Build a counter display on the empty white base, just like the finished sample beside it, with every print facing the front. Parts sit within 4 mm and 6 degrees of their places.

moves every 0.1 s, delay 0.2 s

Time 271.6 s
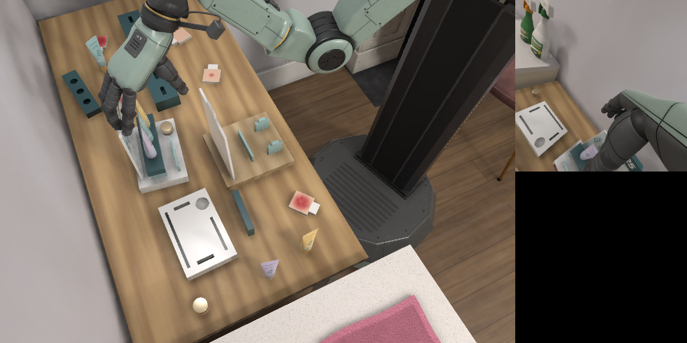C561 R451657372500600500427500432115t519487648i527625649m505626650r484626645e536653411

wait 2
Ri501500500m501500500r500488501
Ri502500500m502500500r500451492
Ri503500500m502500500r502430465
Rm502500500r503439437
Rr504471444
hold
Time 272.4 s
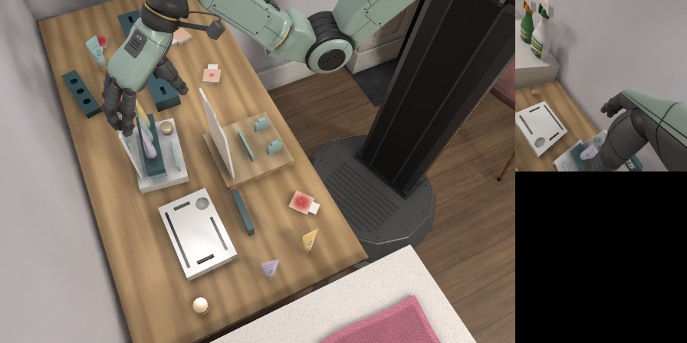C561 R451657372500600500427500432115t519487648i529625649m507626650r483578636e536653411

Rr500500491
Ri500499500
R503499500500499500500t500504501i500494501m500496500
R507498499501497501500t500507501i500491501m500493500
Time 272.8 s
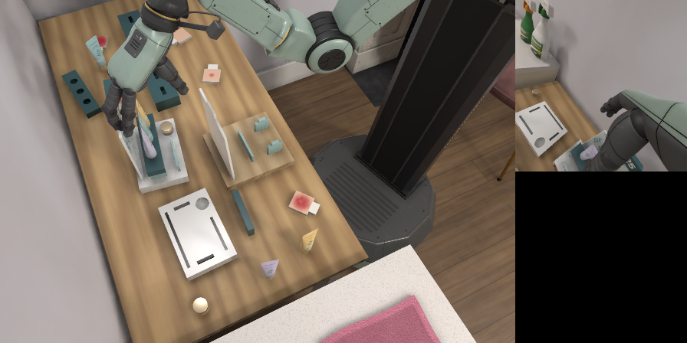C561 R451657372500600500427500432115t519487647i530625649m508626650r487549581e536653411

R514498498502495502500t500510501i500489500m500490500
R520499497502492502500t500510500i500489500m500489500
R525502497502490503500t500510500i500489500m500489500
R530505497503488503500t500511500i501490500m500489500
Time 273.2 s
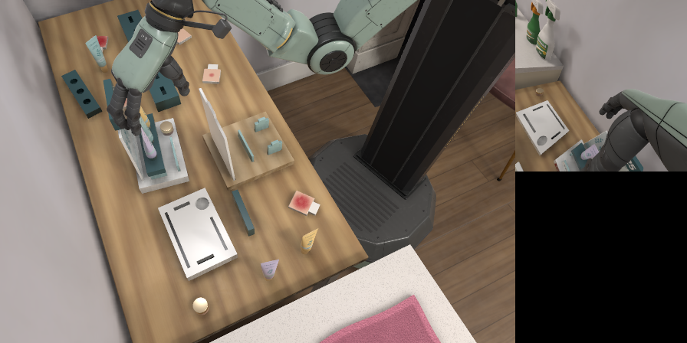C561 R455657371498600501430500429104t520494649i530615650m508619650r487548580e538654411

R534507497503485504500t500511500i500489500m500489500
R536510497503484505500t500511500i500489500m500489500
R536513498503484505500t500511500i500489500m500489500
R535514500503483505500t500510500i500489500m500489500
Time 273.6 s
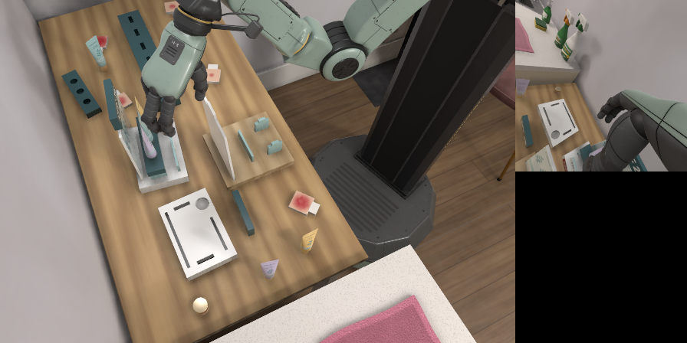C561 R467658370492600504445499417077t520507649i531602650m508605650r487548580e545660411

R534516502502483504500t500510500i500489500m500489500
R532518503502484504500t500509500i500489500m500489500
R530521505501484505500t500509500i500494500m500489500
R530523506501483506500t500510500i500494500m500493500
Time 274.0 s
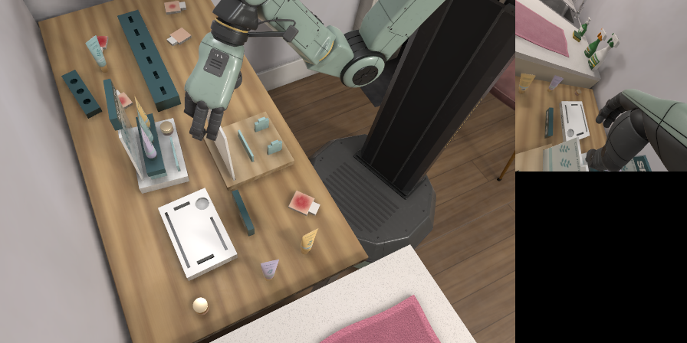C561 R481664370483598505465499407054t520518649i531590650m508593650r487548580e557667414

R528524508501484505500t500510500i500496500m500495500
R527526510500484505500t500503499i500497499m500498499r500500499
R525528513499484505500t501514496i499491498m500490497r500500497
R523530515499484505500t500501500i500499500m500498500r500500499
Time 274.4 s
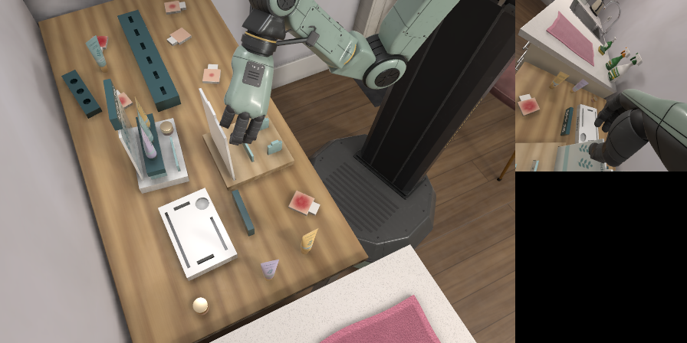C561 R494673372473596502489499401032t520529649i531580650m508581650r487548580e572674419

R520530516499485505500t500506499i500498500m500498500
R518531517500486505500t501516496i499493498m500494498r500500498
R516532518499487505500t500498500i500501500m500501500r500500501
R514531519499487504500t499493502i501504501m500503501
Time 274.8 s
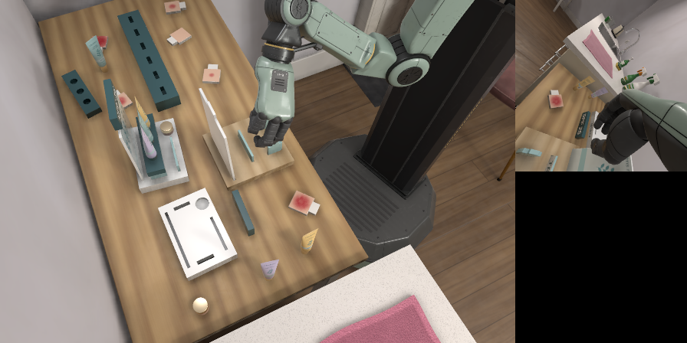C561 R505687379465593491517497401019t520537648i530575649m508576649r487548579e588677424

R511529519499489503500i501507502
R508526517499491503500
R506523515500493502500
R505519512500495501500
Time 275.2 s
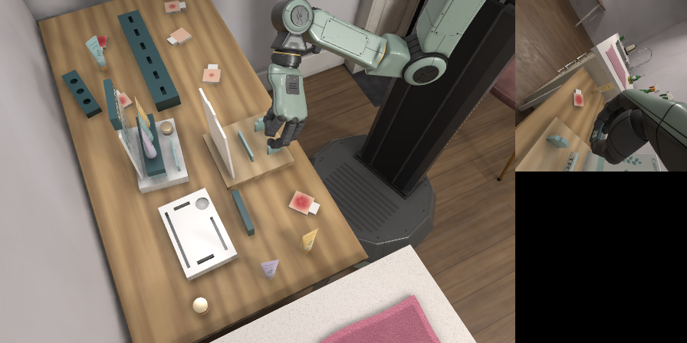C561 R511701387461590482535497407022t519536648i531577650m508577649r487548579e599678426

R503515510500496501500
R502512507500497501500
R501508504
R500503502
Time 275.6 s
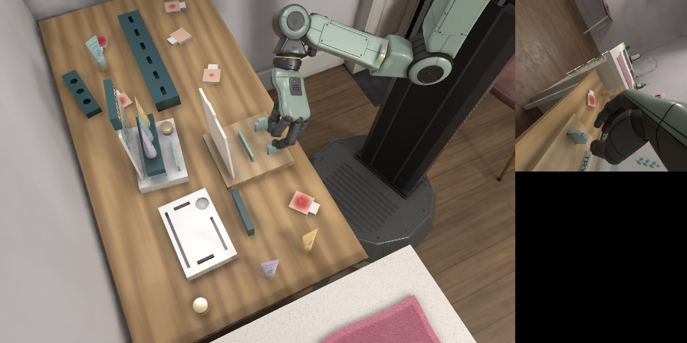C561 R513709392460589477544497410024t519535649i531577650m508577649r487548580e602678426

hold
hold
R500501500
R500507500499499500500
R499514500498499500500
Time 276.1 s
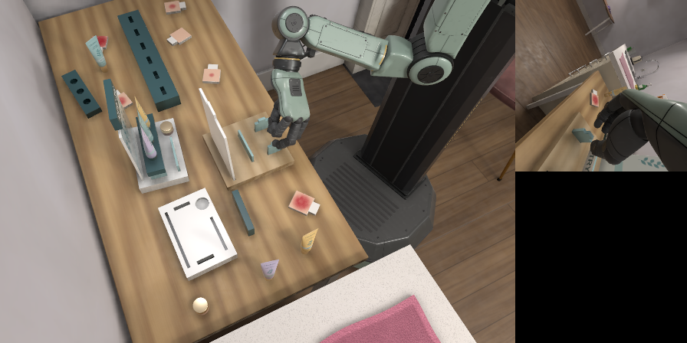C561 R513711393460589477545497411024t519535649i531577650m508577649r487548580e602678426

R499518500
R500518500
R500515500
R500512500
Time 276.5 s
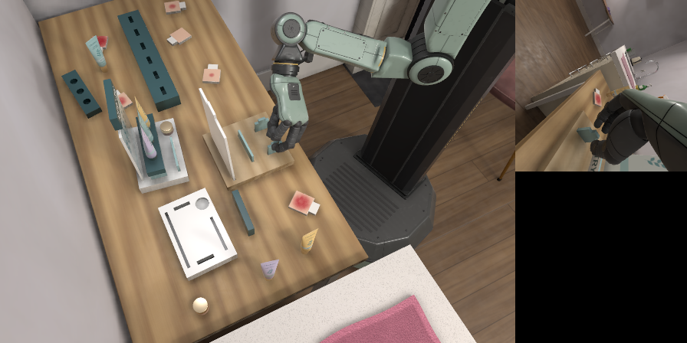C561 R513717393460588475546496411024t519535649i531577650m508578649r487548580e602678426

hold
R500501500
R500500500
hold
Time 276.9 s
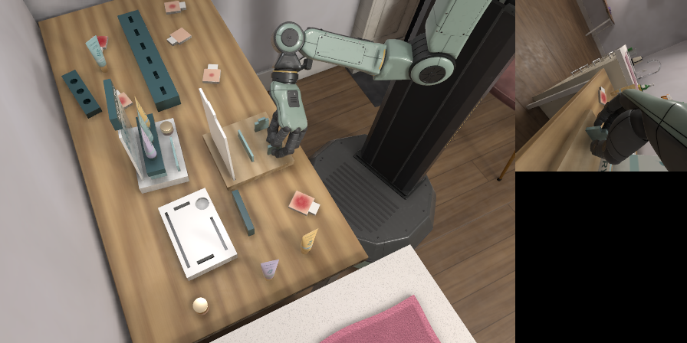C561 R513722393460588475546495411024t519535649i531577650m508578649r487548580e603678426

Rt500503500i500498500m500499500
Rt500506500i500495500m500496500
Ri500494500
Rt500505500i500494500m500496500
Rt500504500i500494500m500496500
Rt500504500i500494500m500496500
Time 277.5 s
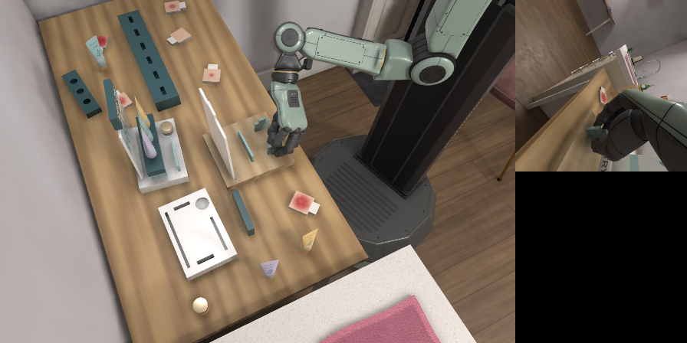C561 R513722393460588475546496411014t519540649i531572650m508574649r487548580e603678426

Rt500504500i500494500m500496500
Rt500504500i500499499m500496500
Rt500499500m500496500
Rm500496500
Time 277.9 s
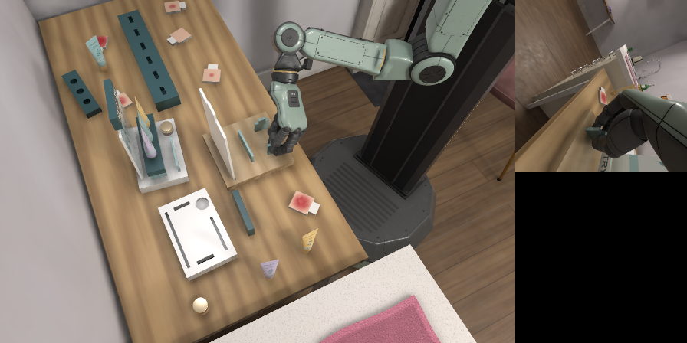C561 R513722393460588475546496411006t519543649i531568651m508569650r487548580e603678426

Rt500504499i499496499m500500499
Rt501509498i499494499m500498499r500500498
R500500500t501513496i499492498m500497498r500500496
Rt501513496m500495498
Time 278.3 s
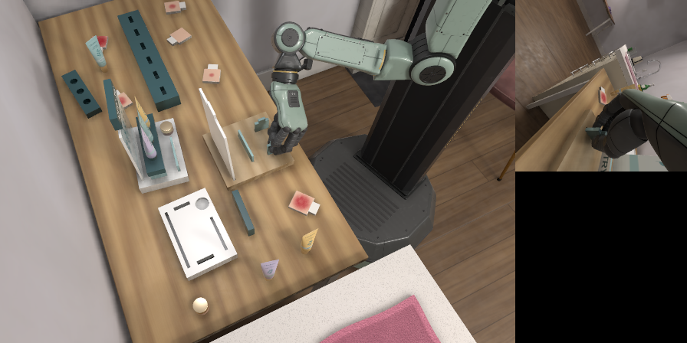C561 R513722393460588475546496411005t519543649i531568650m508568650r487548580e603678426

R500499500r500500496
R500493500i498492497r500500497
R500487500r500500497
R500484501r500500497
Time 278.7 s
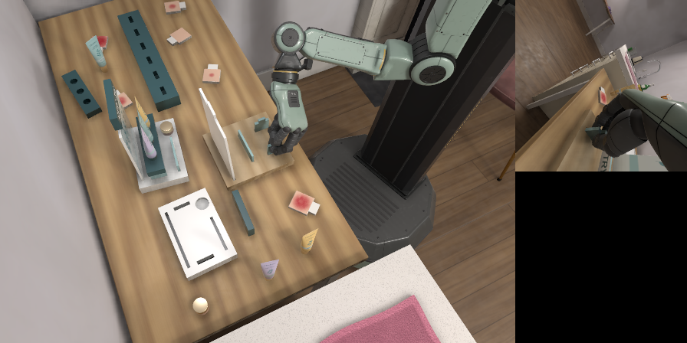C561 R513721393460588475546496411003t519545649i532568650m508568650r487548575e603678426

R500483501
R499489500r500501497
hold
hold
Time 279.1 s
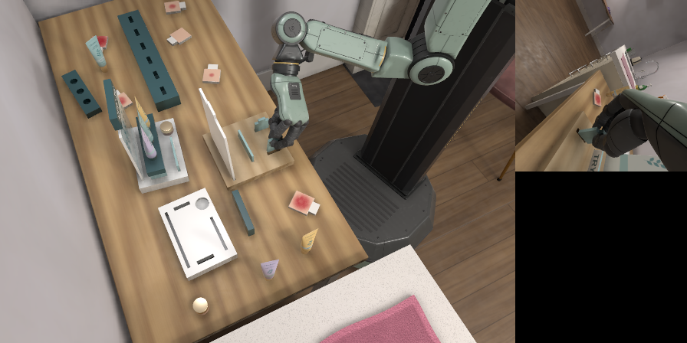C561 R513714393460588475546496411003t519545649i531567650m508568650r487549571e602678426

Rr500501498
R500499498
R496495490
R490491480r499502499
R484487467
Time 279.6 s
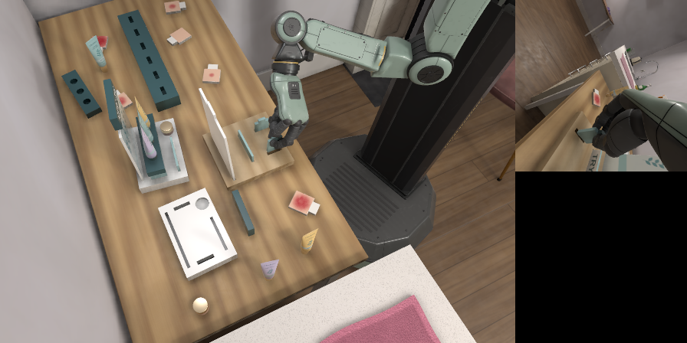C561 R513714393460588475546496411003t519545649i531567650m508568650r487550568e602678426

R480485456
R478484450
R476483446499500500500
R475484444
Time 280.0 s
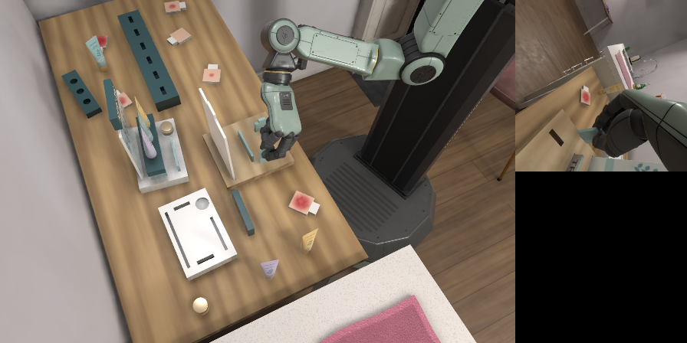C561 R507709379460588476546496411003t519545649i531567650m508568650r486552567e594678425

R474486444
R473491444498501501500
R472497445498501502500
R470504447498501502500
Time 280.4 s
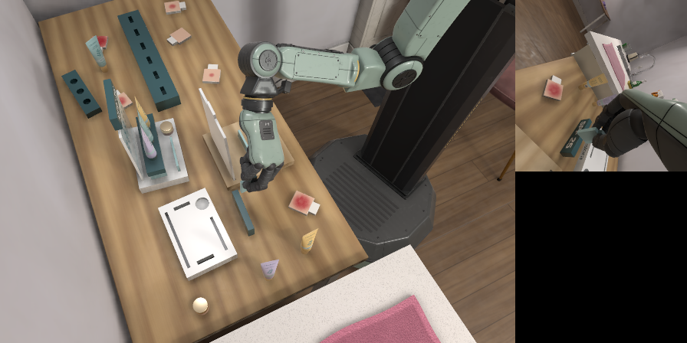C561 R496703355461589476545496411003t519545649i531567650m508568650r486552567e579675419

R470510450498501502500
R472513458498501502500
R476514467498501502500
R483513476498501502500
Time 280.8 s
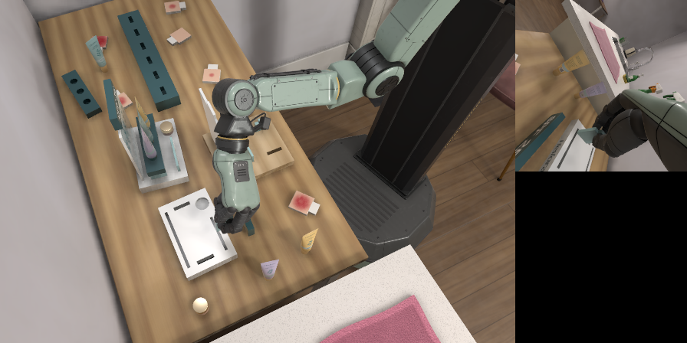C561 R485703334459588475544495410003t519545649i531567650m508568650r486552567e565670408

R488511485
R493511492
R497511497
R500508500
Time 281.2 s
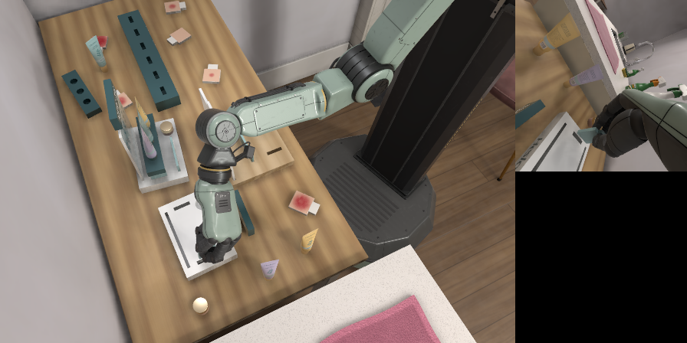C561 R475709320457587474543494410003t519545649i531567650m508568650r486552567e557665401

R500503501
hold
hold
R500501500500500501500
